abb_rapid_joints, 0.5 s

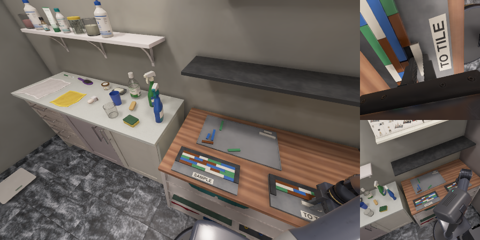R joints 40 47 88 4 48 -134, 414 -284 849, 0 7 -100, -100 -2 0, 15. Torso joints 505. Base. Camera 16 186 1535, 67 29 -68, 40 -92 0
MoveAbsJ [40.2,47.2,87.6,4.2,48.1,-134.3], vmax, fine, tool0;
g_MoveTo 14.8;
Set_torso [504.5];
Set_base [0.0,0.0,0.0];

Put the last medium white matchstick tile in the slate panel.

MoveAbsJ [40.3,47.2,87.6,4.2,48.1,-134.4], vmax, fine, tool0;
g_MoveTo 29.8;
Set_base [0.0,-0.1,0.0];
